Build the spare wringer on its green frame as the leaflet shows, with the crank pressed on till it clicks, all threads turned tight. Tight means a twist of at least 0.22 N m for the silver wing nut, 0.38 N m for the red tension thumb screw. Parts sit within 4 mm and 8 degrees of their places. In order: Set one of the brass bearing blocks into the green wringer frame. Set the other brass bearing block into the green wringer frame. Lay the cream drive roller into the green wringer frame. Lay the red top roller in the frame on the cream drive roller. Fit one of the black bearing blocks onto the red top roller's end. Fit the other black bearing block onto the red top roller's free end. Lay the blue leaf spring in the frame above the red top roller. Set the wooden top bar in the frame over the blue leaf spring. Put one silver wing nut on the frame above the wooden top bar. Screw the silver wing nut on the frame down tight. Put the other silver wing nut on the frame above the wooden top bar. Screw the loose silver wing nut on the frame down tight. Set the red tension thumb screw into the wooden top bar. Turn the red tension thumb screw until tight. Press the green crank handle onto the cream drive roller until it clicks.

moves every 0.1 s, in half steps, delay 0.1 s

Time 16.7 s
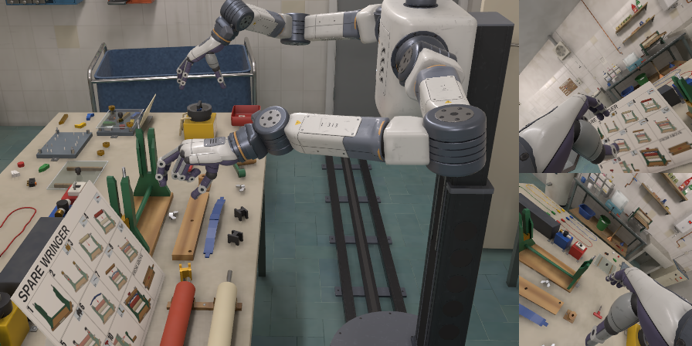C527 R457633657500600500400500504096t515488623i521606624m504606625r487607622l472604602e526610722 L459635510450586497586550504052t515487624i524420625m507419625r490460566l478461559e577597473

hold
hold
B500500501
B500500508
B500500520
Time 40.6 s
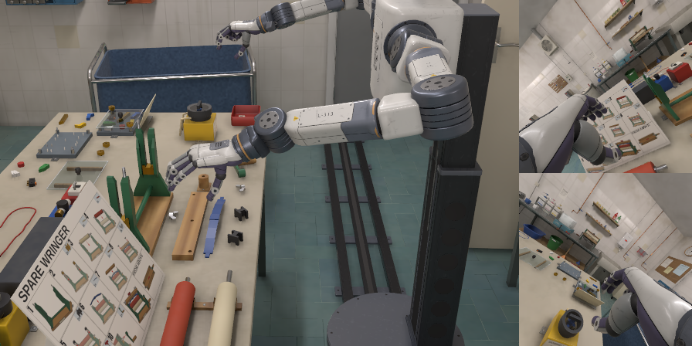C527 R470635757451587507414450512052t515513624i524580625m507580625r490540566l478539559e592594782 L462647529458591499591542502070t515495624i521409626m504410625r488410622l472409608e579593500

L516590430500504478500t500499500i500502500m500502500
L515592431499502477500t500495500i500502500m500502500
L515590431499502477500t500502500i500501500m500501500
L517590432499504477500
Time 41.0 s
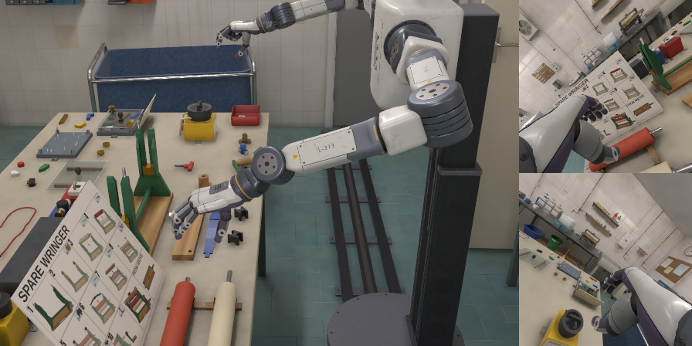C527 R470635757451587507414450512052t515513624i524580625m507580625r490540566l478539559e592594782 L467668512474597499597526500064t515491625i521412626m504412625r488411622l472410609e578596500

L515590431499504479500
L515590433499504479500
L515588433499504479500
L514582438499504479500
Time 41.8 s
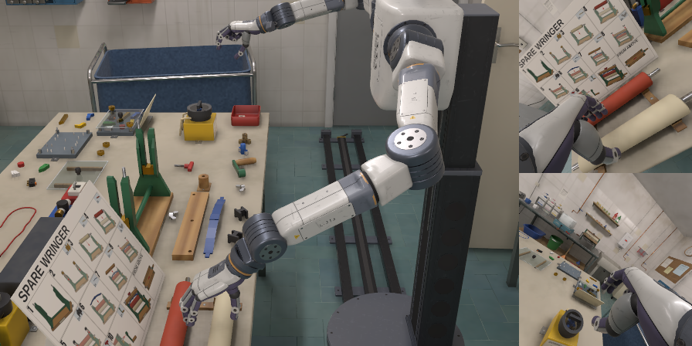C527 R470635757451587507414450512052t515513624i524580625m507580625r490540566l478539559e592594782 L474699489500600501600500496066t515494625i521412626m504412625r488412622l472410609e571619505

L498500499498500499500
hold
hold
hold
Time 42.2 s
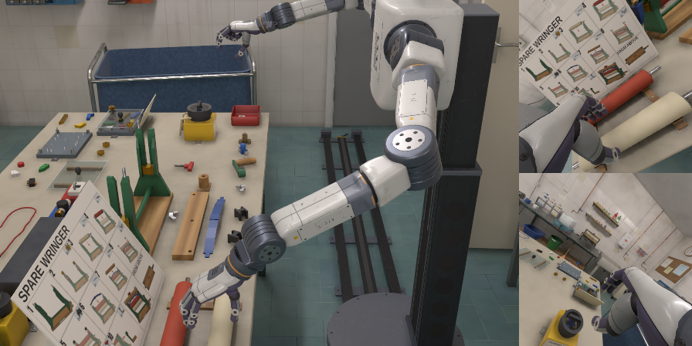C527 R470635757451587507414450512052t515513624i524580625m507580625r490540566l478539559e592594782 L474699489500600500600500496066t515494625i521412626m504412625r488412622l472410609e570620505

hold
L508514511
L514528521
L515538524
L510538519
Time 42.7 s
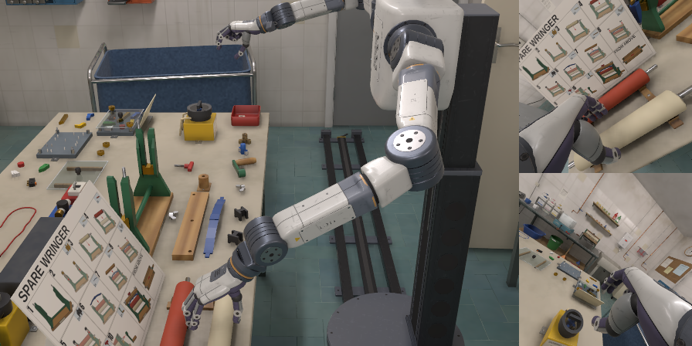C527 R470635757451587507414450512052t515513624i524580625m507580625r490540566l478539559e592594782 L475702491500600500600499496066t515494625i521412626m504412625r488412622l472410609e571620505

L505536512
L503530504
L502518501
hold
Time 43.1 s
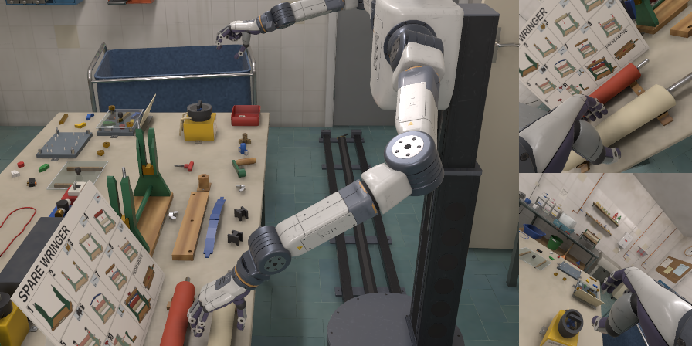C527 R470635757451587507414450512052t515513624i524580625m507580625r490540566l478539559e592594782 L476709494500600500600500496066t515494625i521412626m504412625r488412622l472410609e571624506

L500500500
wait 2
Lt500489500i500511500m500512500r500512500l500511500
hold
Lt500490500i500511500m500512500r500512500l500510499
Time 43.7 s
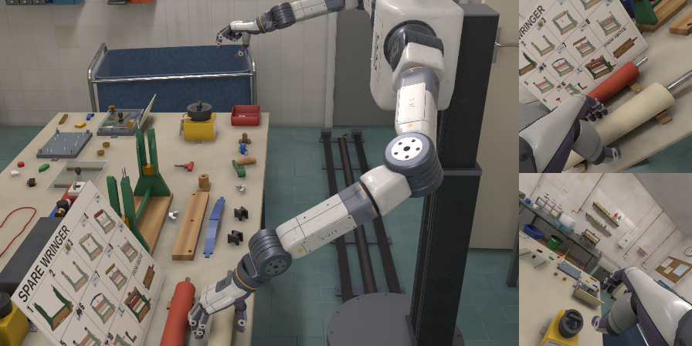C527 R470635757451587507414450512052t515513624i524580625m507580625r490540566l478539559e592594782 L477710494500600500600500496062t515492625i521415626m504415626r488414622l473413610e571624507

Lt500490500i500507500r500505500l500508500
Lt500492500i500506500m500505500r500505500l500505500
Lt500501499i500502499m500501499r500501500l500506500
Lt501483496i500510498m500506498r500503499l500503500
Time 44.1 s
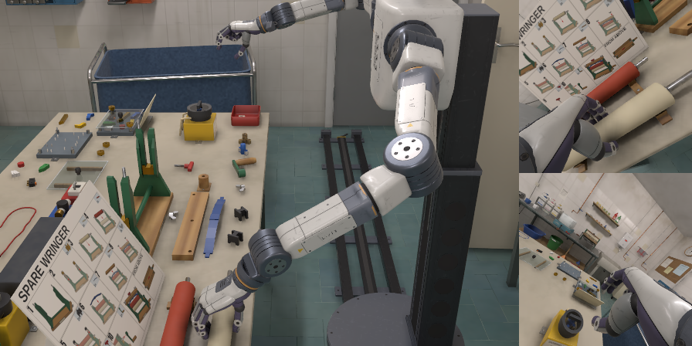C527 R470635757451587507414450512052t515513624i524580625m507580625r490540566l478539559e592594782 L476710494500600500600500496042t515482625i521425626m504425626r488425622l473426609e571624507

Lt503465489i500519495m500510497r500505499
Lt505453481i500525492m500514496r500507499
Ll500503500
Lt505454480i499527491m501516495
Lt505456482i499526492
Lt504460485i499524493m501514496l500503500
Lt503465488i499521495m500512497r501506499
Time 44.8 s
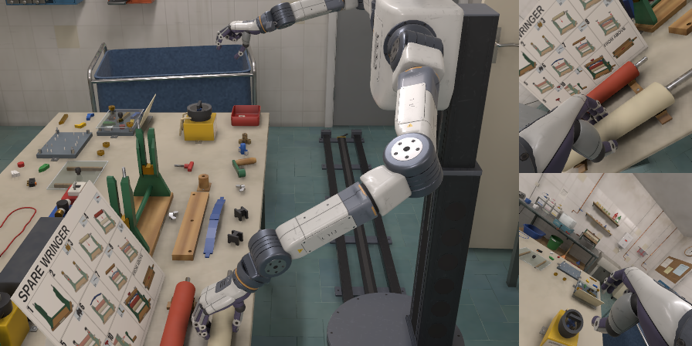C527 R470635757451587507414450512052t515513624i524580625m507580625r490540566l478539559e592594782 L477710494501600500600499495038t515481624i521427625m504427625r487426622l472429609e571624507

Lt502469491i499518496m500510498r501505499
L500496500t502475494i500515497m500509498r500504499
L502476501t501478495i500513497m500508498
L502452501t501481496i500512498m500507498r500503499
L498426499t501481496i500510498
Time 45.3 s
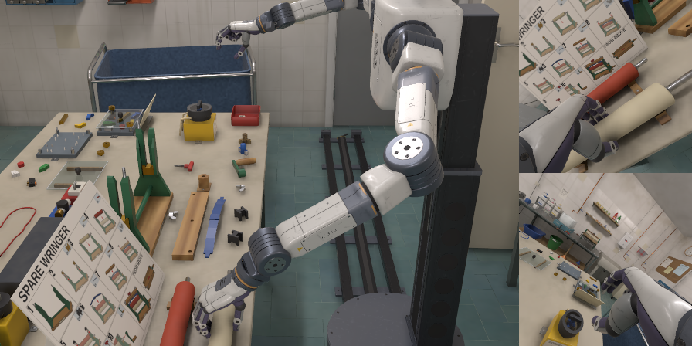C527 R470636757451587507414450512052t515513624i524580625m507580625r490540566l478539559e592594782 L477709494501600500600499495040t516482625i521427626m504427626r487427622l472431609e571624506

L495408504t500478495i500512497
L494394512t500473493i500514497m501508498
L491386518501500503500t500470492i499516496r500503500l501502500
L490386520t500468491i499517496m500509497
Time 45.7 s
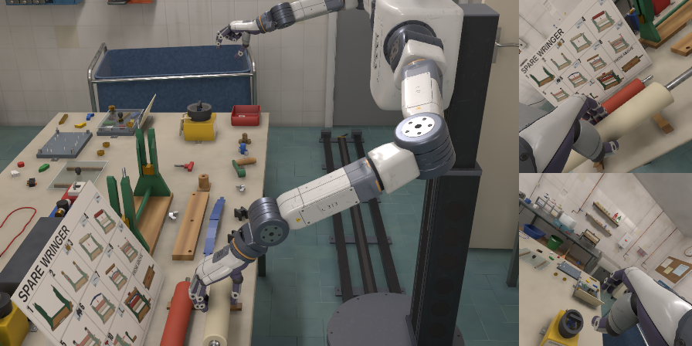C527 R470635757451587507414450512052t515513624i524580625m507580625r490540566l478539559e592594782 L476691495500600500600500496039t516482625i521428626m504428626r487427621l472431609e574612502

L489384521
L488382523501500503500t500469491r501504499
L491382522t500470492i500516496
L491384522t499471492
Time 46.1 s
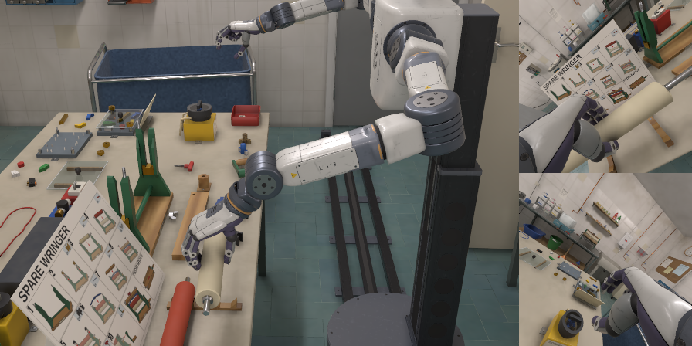C527 R470635757451587507414450512052t515513624i524580625m507580625r490540566l478539559e592594782 L473668499499600500600501496039t516482625i520427626m503428626r488428622l473432610e577600500

L489382521499500502500t499472493m501508498
L488386523t499473493i500514497r500503499
L489388526501500503500t499474493m501507498
L483394536
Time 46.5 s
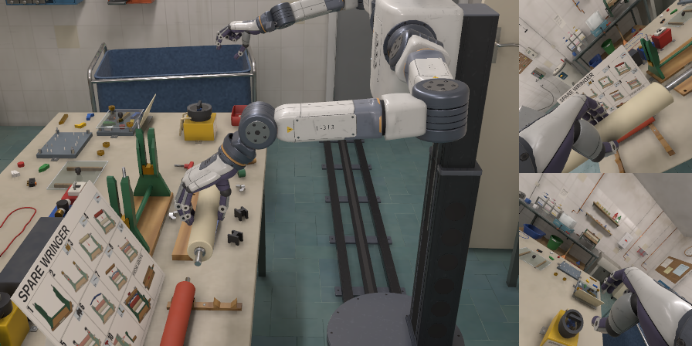C527 R470635757451587507414450512052t515513624i524580625m507580625r490540566l478539559e592594782 L471645504498600499600502496039t516482625i521428626m504428626r488428621l473432610e578594500

L475402552502500505500t498475494i500513497r500502500
L463426571501500507500e443556513
L455452587501500507500
L449474598501502507500
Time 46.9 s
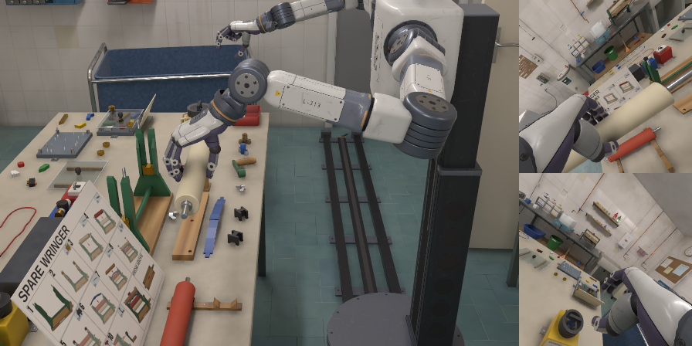C527 R470635757451587507414450512052t515513624i524580625m507580625r490540566l478539559e592594782 L464628515494600500600506496040t515483625i521428626m504428626r487427622l473432610e572601501

L447486601500502509500
L449494602500500509500
L450494600500500509500
L449496602502500510500t499474493r501503499
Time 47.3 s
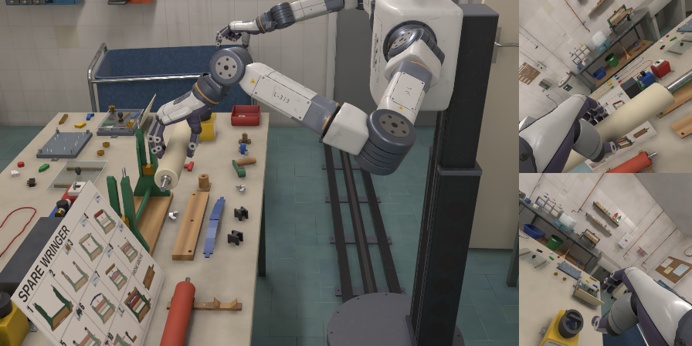C527 R470636757451587507414450512052t515513624i524580625m507580625r490540566l478539559e592595782 L453626535488599500599512496040t515483625i521428626m504428626r487427622l473431610e556612507

L449496602502500510500
L449494602502500510500
L450494600500500509500t499472493i499514497
L450494600500500509500m500508498
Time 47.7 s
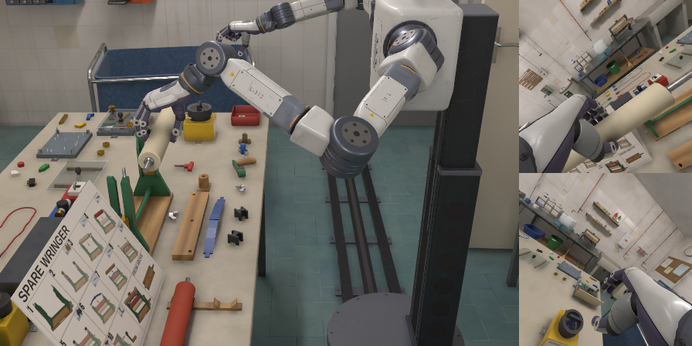C527 R470636757451587507414451512052t515513624i524580625m507580625r490540566l478539559e592595782 L441627556482598501598518496040t515483625i521428626m504428626r488427622l473431610e542619517

L450494600500500509500
L451494598501500512500
L450498600501500512500t499473493m500507498l500501499
L451508598500500509500
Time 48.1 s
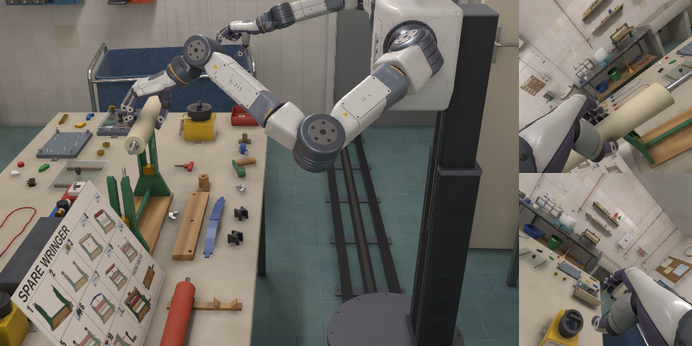C527 R470636757451587507414451512052t515513624i524580625m507580625r490540566l478539559e592595782 L430627577475597501597525496039t515483625i520428626m504428626r488427622l473431610e528623531

L453520595500500509500t499474494i500513497e459508566
L457540588500500509500r500502500
L462556577501500507500t500475494l500501500
L469570565502500505500i500512497
